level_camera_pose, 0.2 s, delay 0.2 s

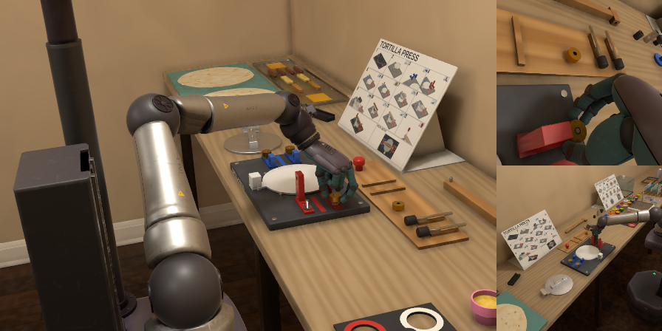R 158 634 1305, -1 100 0, 91 1 -42, 27, tips 14 26 124, 24 67 125, 6 68 125, -10 42 57, -22 41 52. Base. Camera 682, -3 39 92, 100 7 0
R540658576499600500591501458027t500500500i500500500m500500500r500500500l500500500 B500500500

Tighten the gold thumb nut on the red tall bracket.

R539659576499600500589501545032t501498500i500503500m500502500r500498506l501498504
